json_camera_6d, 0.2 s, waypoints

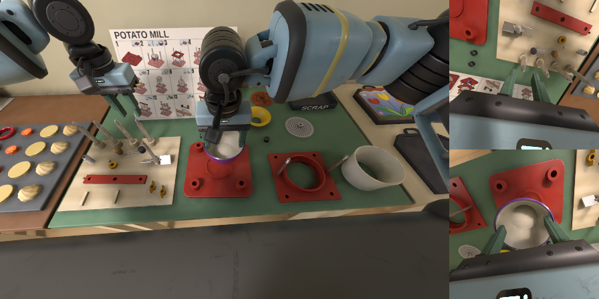R -1 -18 400, 1 55 83, -100 4 -2, 79. L -265 -106 419, 1 56 83, -100 6 -3, 32. Base. Head -4 56. Camera 455, 0 -55 -83
{"right": {"position": [-0.001, -0.018, 0.400], "rotation": [0.039, 0.833, -0.551, -0.999, 0.037, -0.016], "gripper": 0.079}, "left": {"position": [-0.265, -0.106, 0.419], "rotation": [0.067, 0.827, -0.558, -0.998, 0.059, -0.031], "gripper": 0.032}, "base": [0.000, 0.000, 0.000], "head": [-0.066, 0.984]}

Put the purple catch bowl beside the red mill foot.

{"right": {"position": [-0.023, 0.006, 0.417], "rotation": [0.045, 0.835, -0.549, -0.999, 0.040, -0.023], "gripper": 0.082}, "left": {"position": [-0.265, -0.106, 0.419], "rotation": [0.067, 0.831, -0.553, -0.998, 0.056, -0.037], "gripper": 0.032}, "base": [0.000, 0.000, 0.001], "head": [-0.065, 0.982]}
